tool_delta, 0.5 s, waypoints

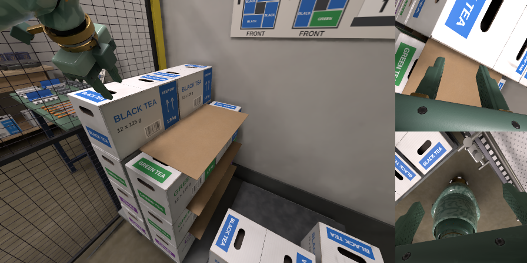R 467 249 -99, -1 100 0, 54 0 -84, 110. L -216 111 378, -5 83 55, 21 -53 82, 45. Base. Head 17 33. Camera 945, 0 55 84, 100 0 0

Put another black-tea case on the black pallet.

R500499500500501500500 L579556517494483527500 B500500500 E499499
